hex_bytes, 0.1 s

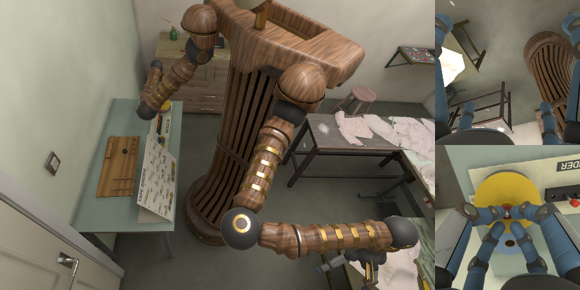R -300 1224 1330, 0 100 0, -77 0 -64, 19, tips 0 -19 179, 19 0 179, 0 19 179, -19 0 179. L 535 865 192, 0 100 0, -91 0 -42, 195, tips 0 110 179, 110 0 179, 0 -110 179, -110 0 179. Base. Camera 1339, 8 79 60, 100 -10 0

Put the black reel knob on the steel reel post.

84A8AB78F800800800DAA8007BC80183E8008018018417FF7C28007FF7FA7FF7FD800800800000800800800800800800800800800800800800800800800
